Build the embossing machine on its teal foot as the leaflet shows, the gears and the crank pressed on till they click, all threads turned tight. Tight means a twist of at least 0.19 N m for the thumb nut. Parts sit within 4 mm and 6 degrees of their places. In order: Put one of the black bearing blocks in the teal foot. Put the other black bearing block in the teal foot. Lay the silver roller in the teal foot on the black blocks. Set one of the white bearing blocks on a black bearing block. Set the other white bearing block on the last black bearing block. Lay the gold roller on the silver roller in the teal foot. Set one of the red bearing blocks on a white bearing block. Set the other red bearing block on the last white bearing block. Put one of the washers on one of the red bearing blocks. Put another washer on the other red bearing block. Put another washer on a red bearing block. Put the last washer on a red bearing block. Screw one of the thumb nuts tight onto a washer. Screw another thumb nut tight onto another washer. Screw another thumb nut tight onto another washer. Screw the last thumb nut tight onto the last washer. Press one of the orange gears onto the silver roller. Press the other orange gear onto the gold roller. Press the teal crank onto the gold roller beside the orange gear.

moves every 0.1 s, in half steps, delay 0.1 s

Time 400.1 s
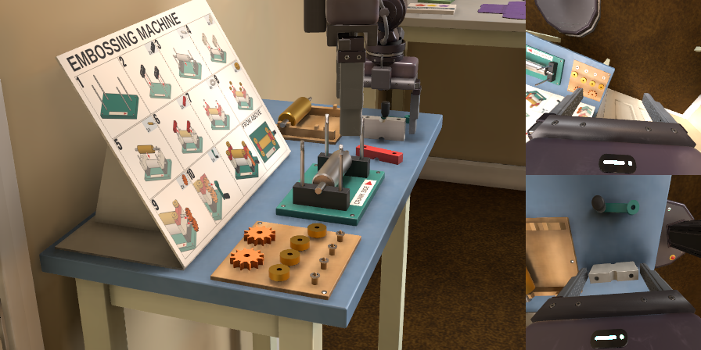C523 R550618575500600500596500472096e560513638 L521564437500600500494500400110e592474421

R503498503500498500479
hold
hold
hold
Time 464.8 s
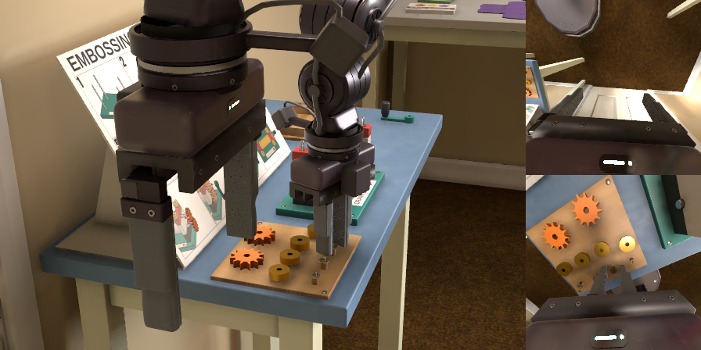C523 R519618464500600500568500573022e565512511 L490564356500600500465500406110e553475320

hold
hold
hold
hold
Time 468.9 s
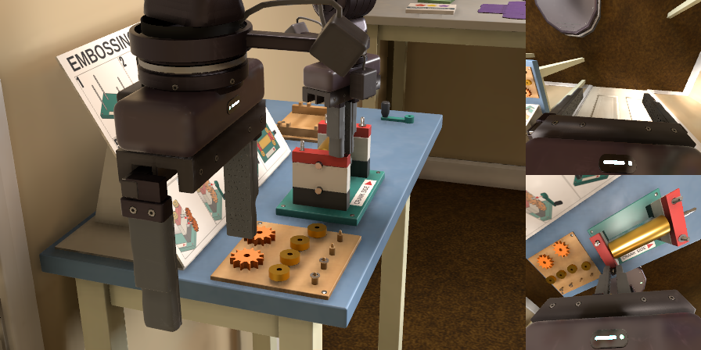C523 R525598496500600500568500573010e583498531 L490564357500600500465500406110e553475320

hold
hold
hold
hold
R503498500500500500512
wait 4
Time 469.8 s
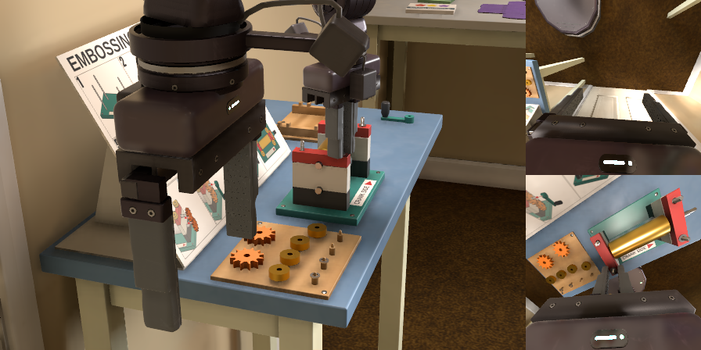C523 R525598496500600500568500573022e583499531 L490564357500600500465500406110e553475320

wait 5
R504500502
hold
hold
hold
R504482502
R503466500
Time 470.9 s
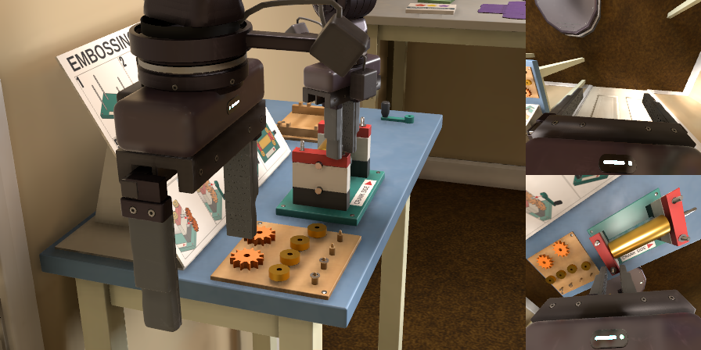C523 R525598496500600500568500573022e583499531 L490564357500600500465500406110e553475320

R499454487
R496456469
R492490446e468492467
R486528427
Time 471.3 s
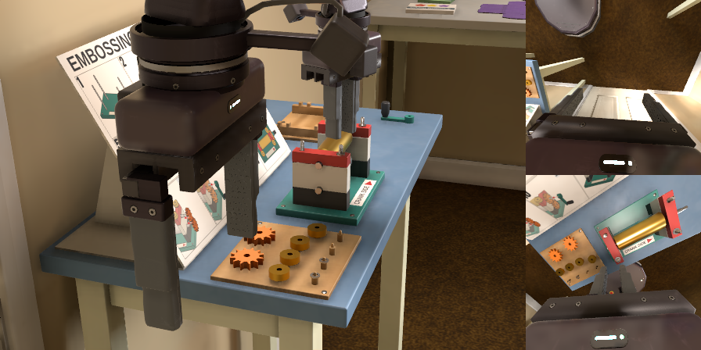C523 R524590491500600500568500573022e583495530 L490564357500600500465500406110e553475320

R484546418
R485548420
R485546420
R487546421
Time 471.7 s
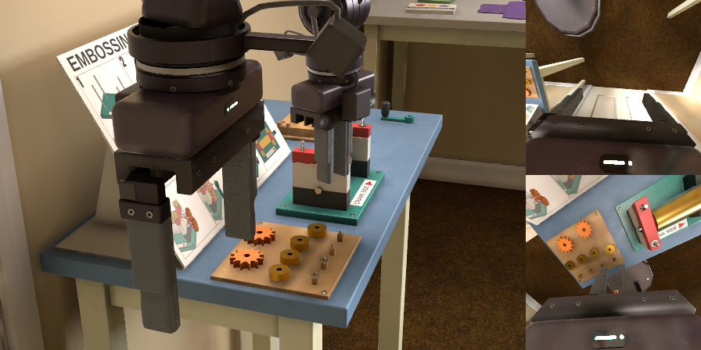C523 R520600473501600500568500573022e572499520 L490564356500600500465500406110e553475320

R489540430
R491532441
R494524457
R497516473
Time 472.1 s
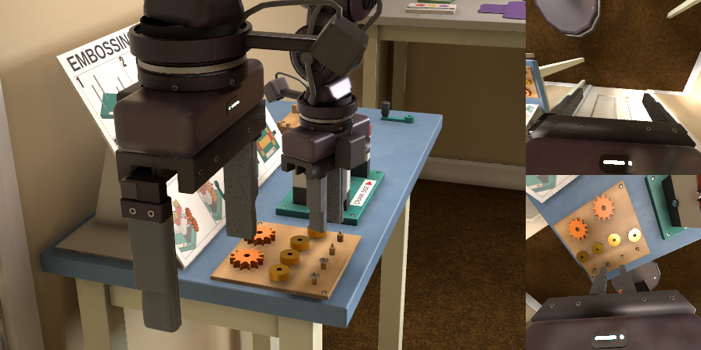C523 R517608458501600500568500573022e564506508 L490564356500600500465500406110e553474320

R501506489
R502500499
hold
hold
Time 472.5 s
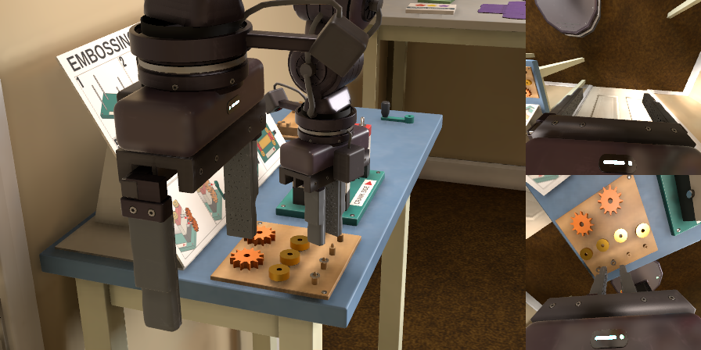C523 R516610455500600500568500573022e562508505 L490564357500600500465500406110e553474320

R501518502
R503536503e494516487
R503540503
R501532502
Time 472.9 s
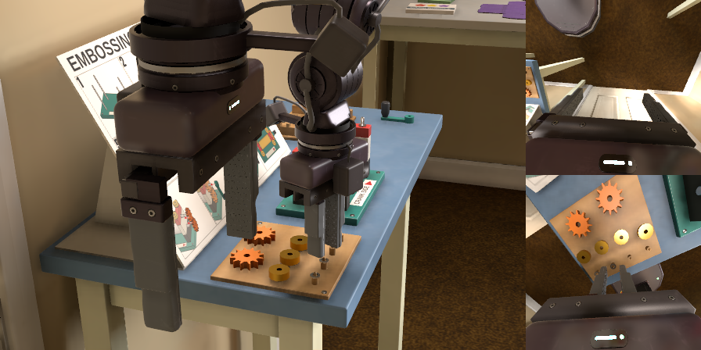C523 R516615456500600500568500573022e562510504 L490564357500600500465500406110e553474320

R504518502
hold
hold
R501498502500500500485
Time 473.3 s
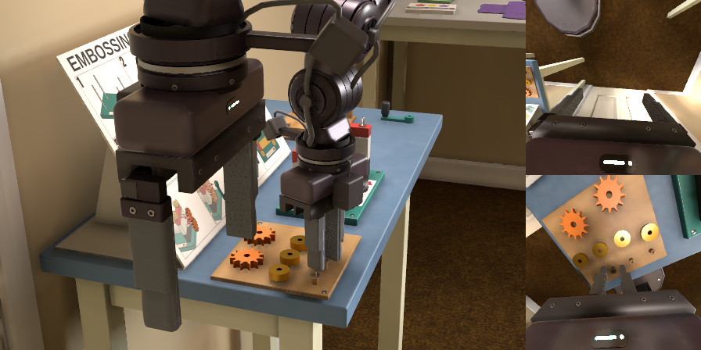C523 R516618456500600500568500573022e561512503 L490564357500600500465500406110e553474320

R501498502
hold
hold
hold
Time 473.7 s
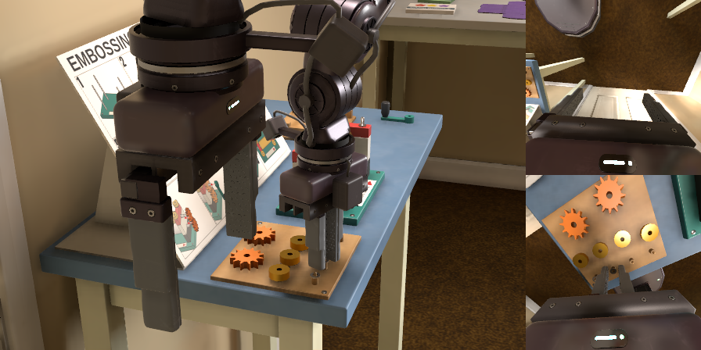C523 R516618456500600500568500573011e561512503 L490564357500600500465500406110e553475320

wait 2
R503498500500500500497
R503498500500500500497
R503498500501500502497
R501498502501500502497
hold
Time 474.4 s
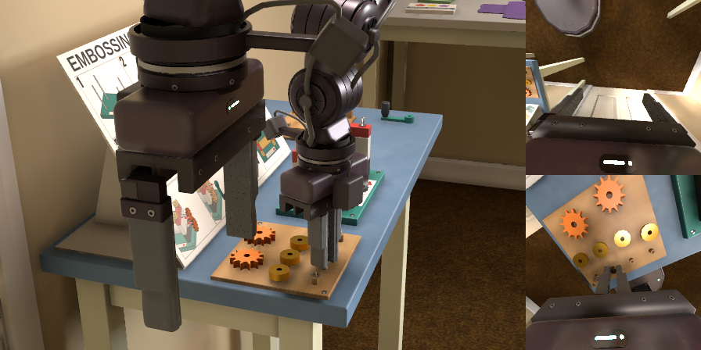C523 R516618456500600501568500573010e561512503 L490564357500600500465500406110e553474320

hold
hold
R503500500498500501497
R503500500498500501497
R504498502500500500497
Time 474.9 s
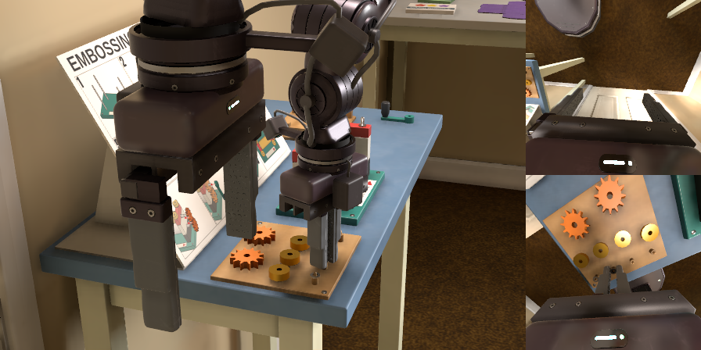C523 R516618456499600500568500573010e561512503 L490564357500600500465500406110e553474320

hold
R503490500
R503476500
R503456503500500500497
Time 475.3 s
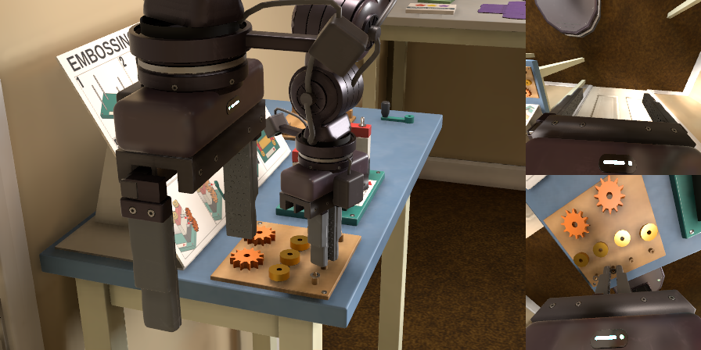C523 R516617456500600500568500573010e561512503 L490564357500600500465500406110e553474320

R502434509500500500497
R506422524500500500497
R507418547500500500497
R508434570499500498497
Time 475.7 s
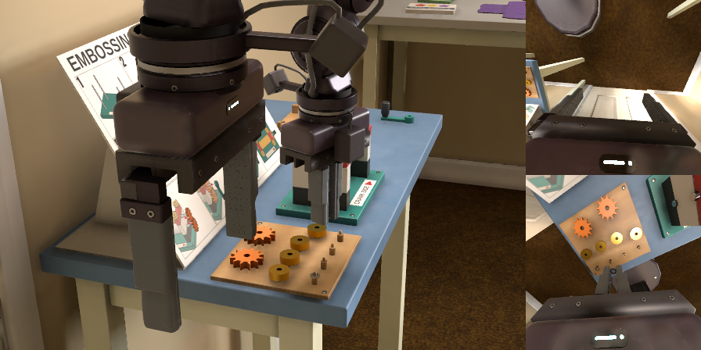C523 R517602459499600500568500573010e564505507 L490564356500600500465500406110e553474320

R508456588499500498497
R509472598e541476552
R510480603500500500497e542478548
R512482601500500500497
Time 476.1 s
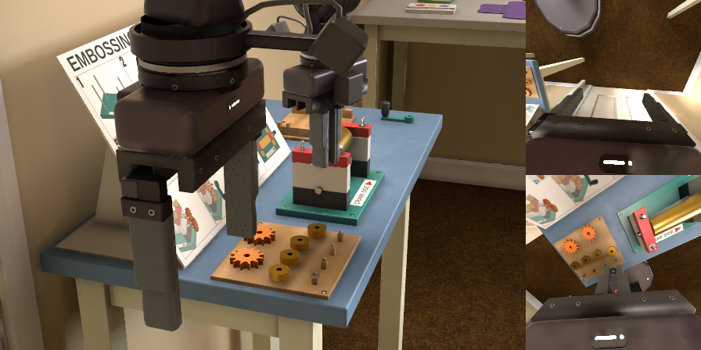C523 R518593479500600500568500573010e573497519 L490564357500600500465500406110e553475320

R512484601500500500497
R509484601500500500497
R510484603500500500497
R512484601
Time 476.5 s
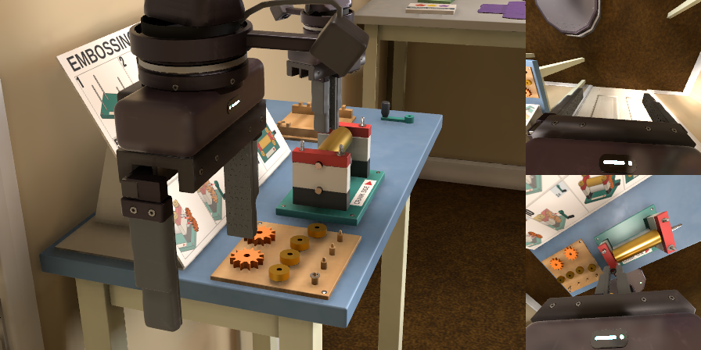C523 R520590501500600499568501573010e583495530 L490564357500600500465500406110e553475320

R510484603
R509488596e523492514
R510498587
R507512563
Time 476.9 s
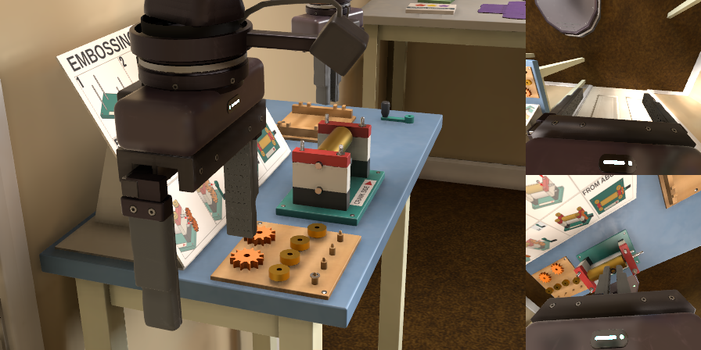C523 R522587523500600499568500574010e591493536 L490564357500600500465500406110e553475320

R504524531
R502524511503500500500
hold
hold
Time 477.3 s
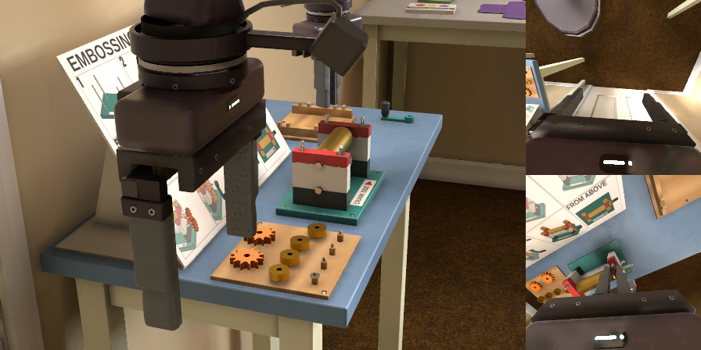C523 R522592530500600500568500574010e592495537 L490564357500600500465500406110e553475320

hold
hold
R503512500
R503524500
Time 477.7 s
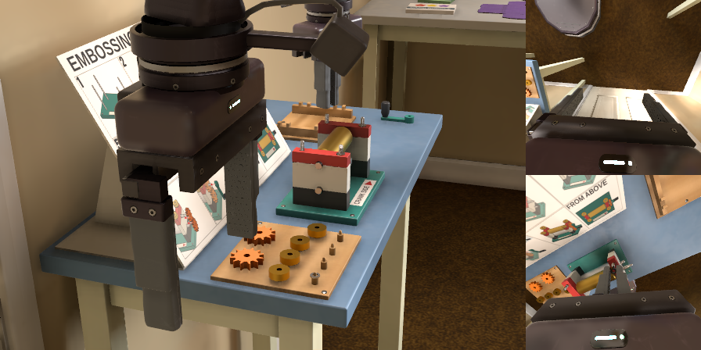C523 R522592530500600500568500574010e592495537 L490564357500600500465500406110e553475320

R503522500
R503514500
R503512500
R503514500
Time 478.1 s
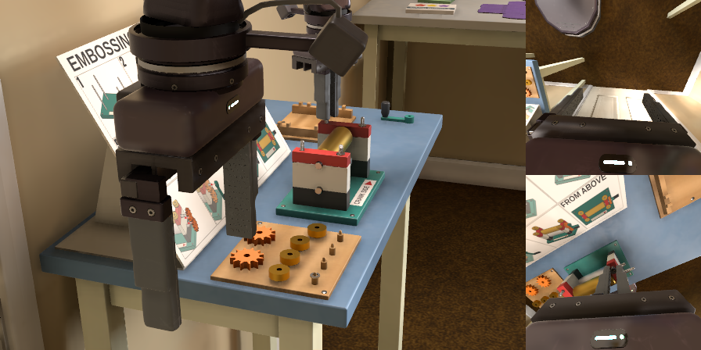C523 R522597530500600500568500574010e591498537 L490564357500600500465500406110e553475320

hold
R503502500
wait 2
R503500500498500501512
hold
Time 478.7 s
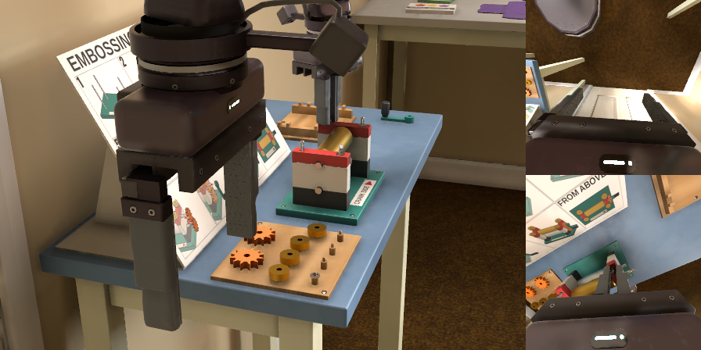C523 R522598530500600500568500574010e591499537 L490564357500600500465500406110e553475320

R503498500500500500500
hold
hold
hold
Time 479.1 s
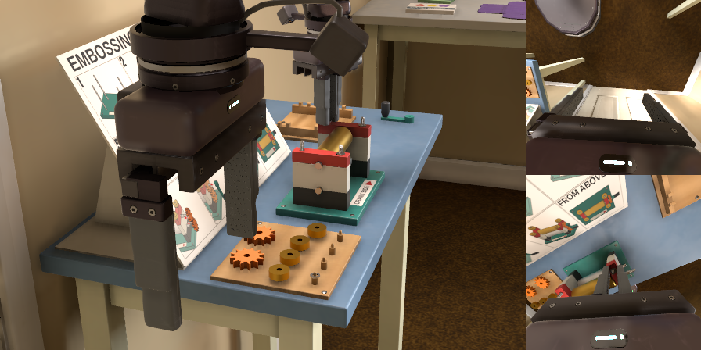C523 R522598530500600500568500574020e591499537 L490564357500600500465500406110e553475320

hold
hold
R503480500
R502458496
R500446476500496500500
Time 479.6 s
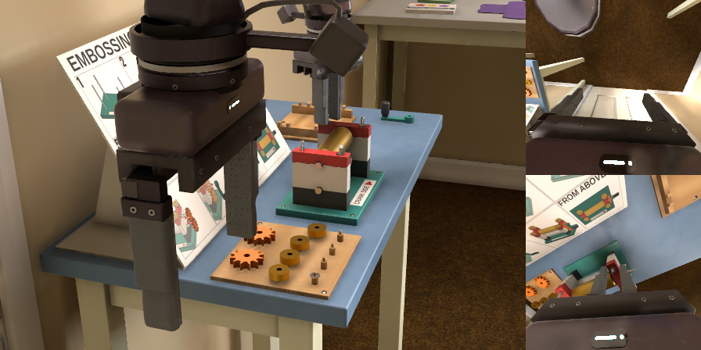C523 R522597530500600500568500574022e592498537 L490564357500600500465500406110e553475320

R497448452500494500500
R494474423500490500500
R491502402500486500500e461494471
R490514394500486500500e456496465
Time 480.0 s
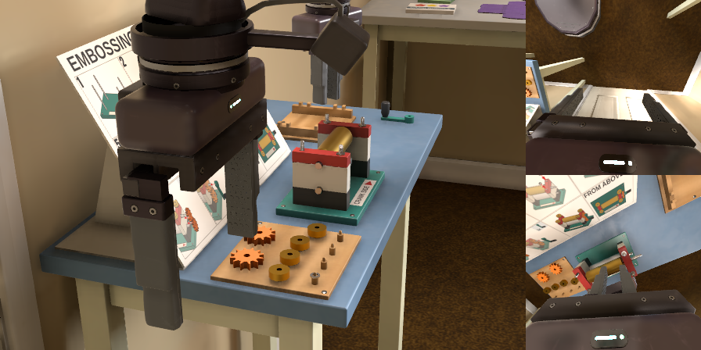C523 R521587519500600500564500577022e591494535 L490564357500600500465500406110e553475320

R490514392500486500500
R493514392500486500500
R491512393500486500500
R491512393498484501500
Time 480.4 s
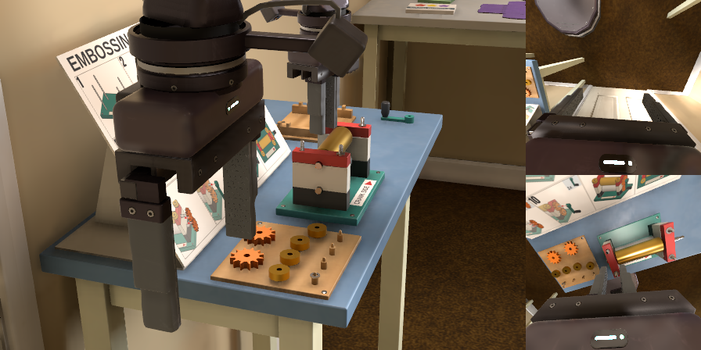C523 R518591495500600500555500583022e581494527 L490564357500600500465500406110e553475320

R490512394498484501500
R490514394500486500500
R491514396500486500500e452510427
R493516395498486501500e457512424
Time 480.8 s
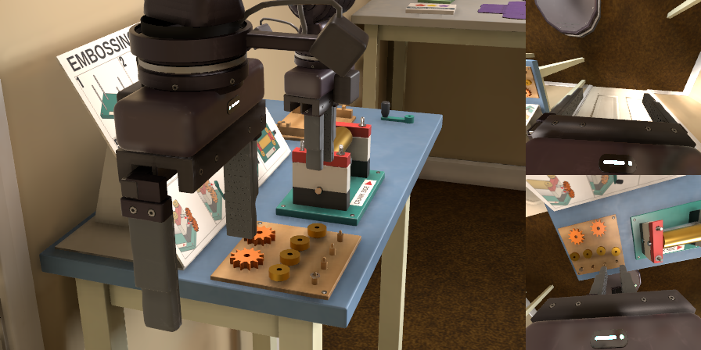C523 R516594472500600501545500589022e570496515 L490564357500600500465500406110e553475320

R492524400498486501500e461518422
R495544422500490500500e466534431
R496560447500492500500e475540447
R499554474e485540471
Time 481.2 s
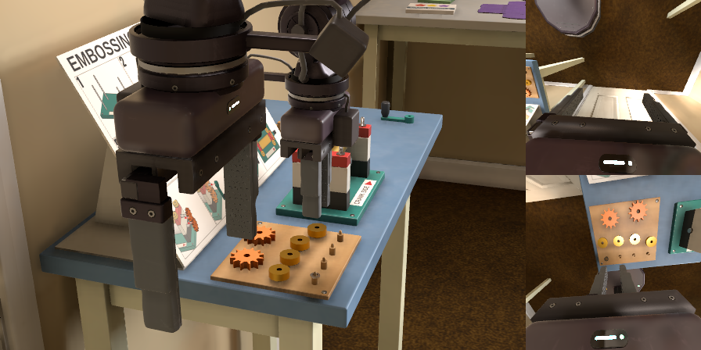C523 R513600450500600501536499593022e561500499 L490564356500600500465500406110e553474320

R502538493e492530488
R503520500498500501500e496514493
hold
hold
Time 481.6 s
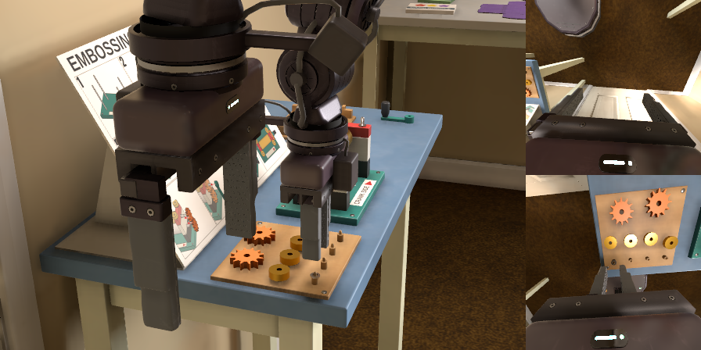C523 R513610446500600500535500594022e559506495 L490564357500600500465500406110e553474320

hold
hold
hold
R503498503
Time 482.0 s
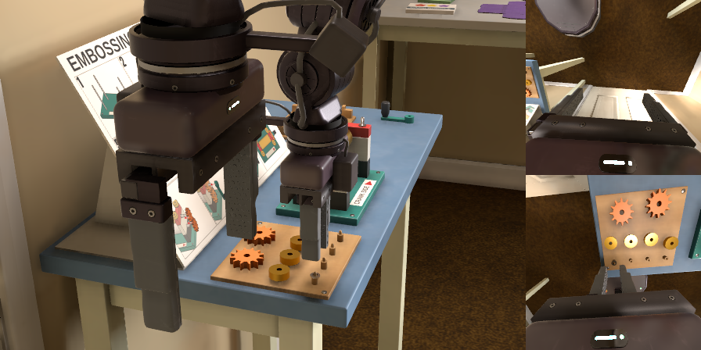C523 R513610446500600500535500594022e559506495 L490564356500600500465500406110e553475320

hold
hold
hold
R503516503
R503536503
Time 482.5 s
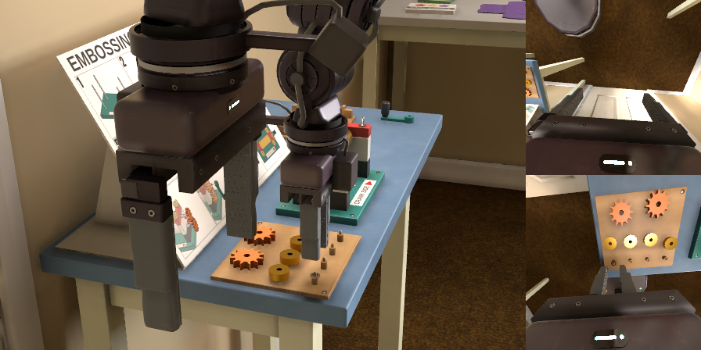C523 R513610447500600500535500594022e559506495 L490564357500600500465500406110e553475320

R503540500
R504532502
R504518502
hold
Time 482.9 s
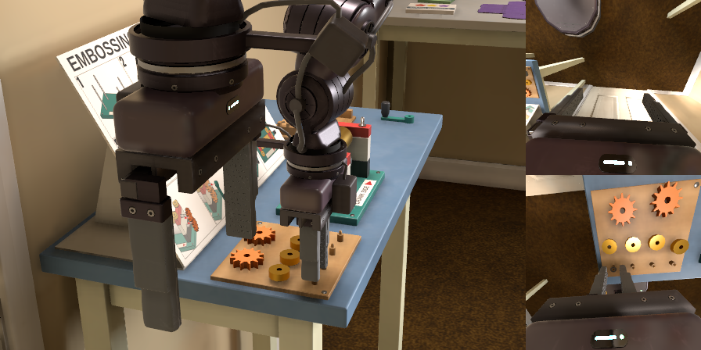C523 R513617447500600500535500594022e559511494 L490564357500600500465500406110e553474320

hold
R501498502500500500485
R501498502
hold
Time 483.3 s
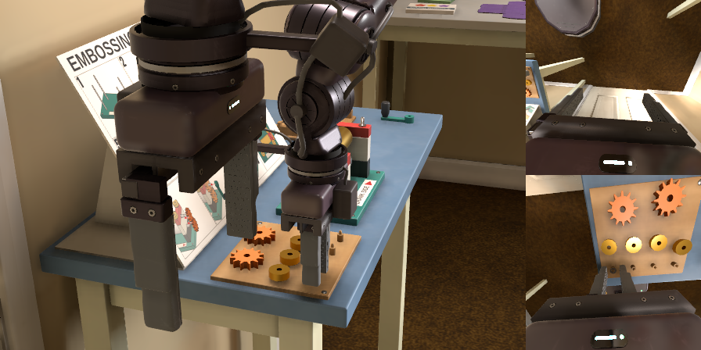C523 R513618447500600500535500594022e558512494 L490564357500600500465500406110e553474320

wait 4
R503498500500500500496
hold
hold
hold
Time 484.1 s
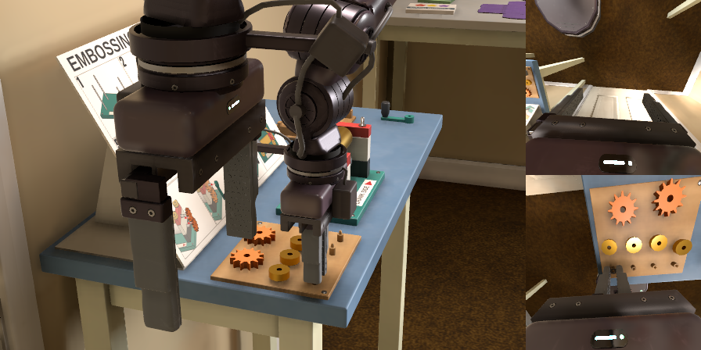C523 R513618447500600500535500594010e558512493 L490564357500600500465500406110e553475320

R503484503
R503466503
R502446509500494500500
R503432519500484500500
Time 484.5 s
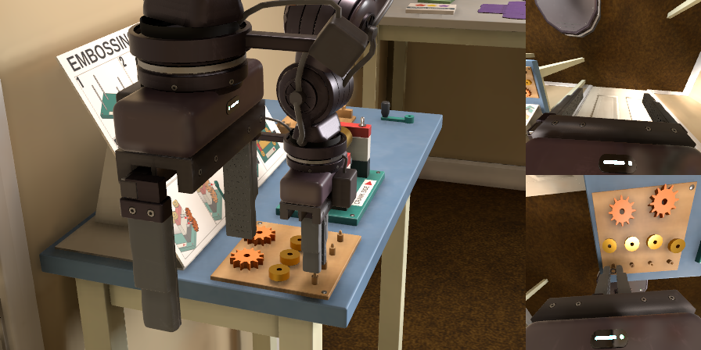C523 R513613447500600500534500594010e559509494 L490564357500600500465500406110e553474320

R503434546500462500500
R501448574500440500500
R499464589499428498500
R500474594499424498500e528454534
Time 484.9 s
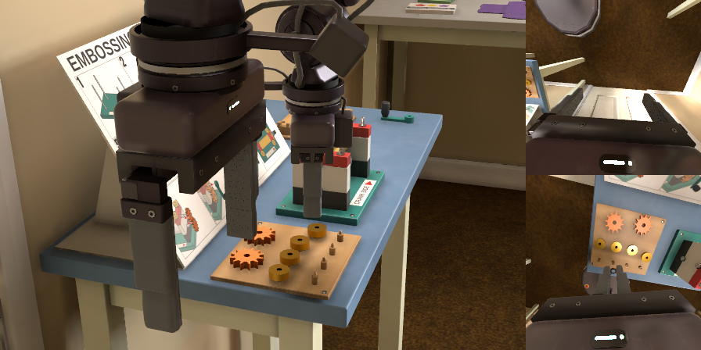C523 R512600459500600500500500600010e563499502 L490564356500600500465500406110e553475320

R501478595500422500500
R500478594500422500500e527476537
R500478594500422500500e527498546
R501480595500422500500e527510548
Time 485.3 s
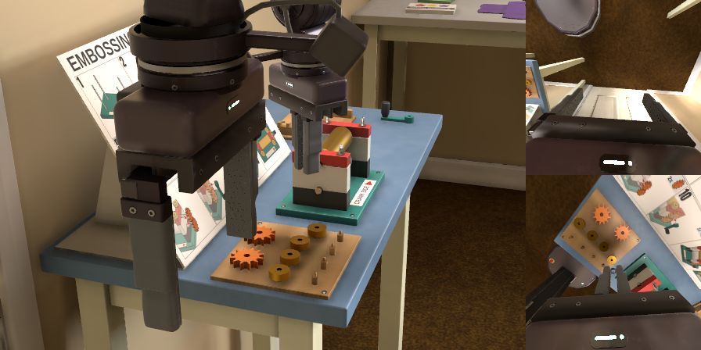C523 R512596480500600500444501583010e570490511 L490564356500600500465500406110e553474320

R502482587500428500500e524510540
R501484574500436500500e518506527
R499486554501452502500e510506518
R502490536501468502500e505508512
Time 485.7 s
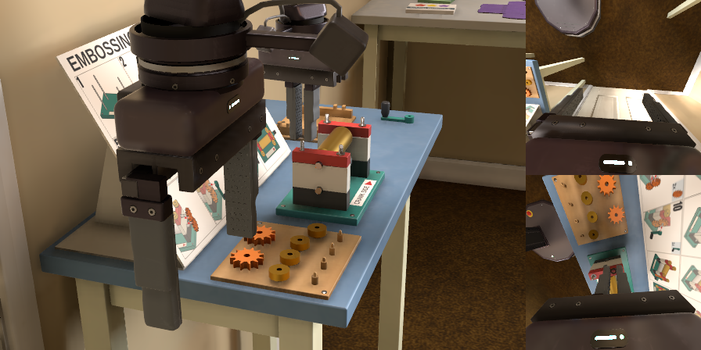C523 R512592498500600499410501544010e576491521 L490564357500600500465500406110e553475320

R505496517502484499500e498512504
Re496508498
R501500502
hold
